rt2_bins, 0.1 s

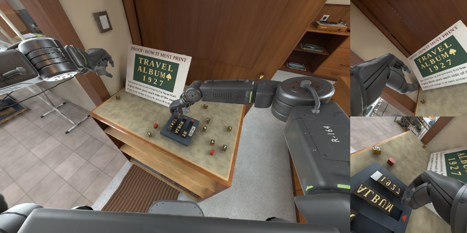R 540 16 60, -5 -9 -99, 44 89 -10, 9, tips 12 24 104, 13 53 105, 6 37 53, -8 36 47, -18 35 43. L 542 268 314, 47 -1 -88, -88 0 -47, 20, tips 12 -17 105, 12 -61 106, 5 -37 62, -8 -34 55, -18 -33 50. Base. Camera 132 6 539, 64 3 -76, 5 -100 0

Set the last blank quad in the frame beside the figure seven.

0 128 128 127 133 126 128 255 128 128 128 128 128 128 128 128 128 128 128 128 128 128 128 128 128 128 128 128 128 195 128 128 128 128 128 128 128 128 128 128 128 128 128 128 128 128 128 128
